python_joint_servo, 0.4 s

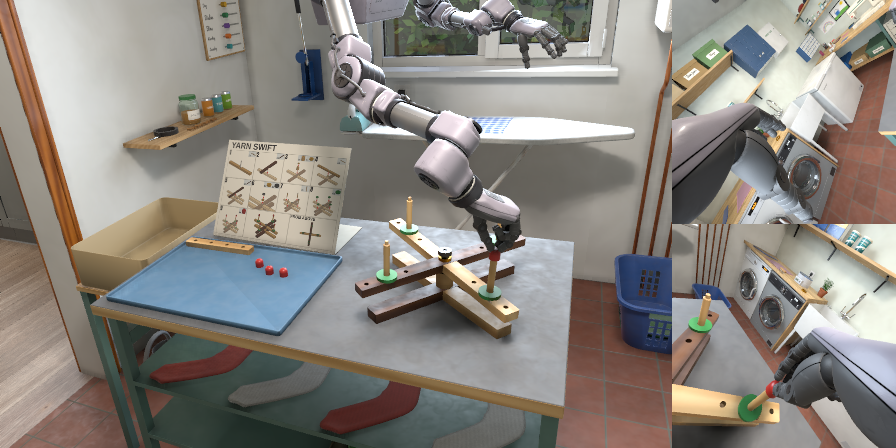R joints 29 31 48 69 -68 -69, 542 -464 199, 2 13 -99, 78 62 9, 2, tips 15 38 125, 21 56 125, 5 55 125, -11 40 66, -27 38 60. L joints -32 61 139 13 -36 27, 419 317 436, 42 2 -91, -80 47 -36, 96, tips 15 12 123, 26 -105 124, 5 -106 125, -16 -106 122, -40 -102 103. Torso joints 730. Base. Camera 822 -1417 691, -52 75 -41, 84 54 -7
right.servo_j([0.512, 0.549, 0.835, 1.202, -1.182, -1.207])
right.gripper.move(0.002)
right.move_thumb(0.015, 0.038, 0.125)
right.move_index(0.021, 0.056, 0.125)
right.move_middle(0.005, 0.055, 0.125)
right.move_ring(-0.011, 0.040, 0.066)
right.move_little(-0.027, 0.038, 0.060)
left.servo_j([-0.556, 1.062, 2.421, 0.219, -0.622, 0.479])
left.gripper.move(0.096)
left.move_thumb(0.015, 0.012, 0.123)
left.move_index(0.026, -0.105, 0.124)
left.move_middle(0.005, -0.106, 0.125)
left.move_ring(-0.016, -0.106, 0.122)
left.move_little(-0.040, -0.102, 0.103)
torso.move(0.730)
base.move(0.000, 0.000, 0.000)

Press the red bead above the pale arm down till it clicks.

right.servo_j([0.511, 0.536, 0.787, 1.208, -1.158, -1.250])
right.gripper.move(0.003)
right.move_thumb(0.015, 0.038, 0.124)
right.move_index(0.021, 0.055, 0.125)
right.move_middle(0.005, 0.055, 0.126)
right.move_ring(-0.011, 0.040, 0.067)
left.servo_j([-0.594, 1.122, 2.408, 0.147, -0.581, 0.585])
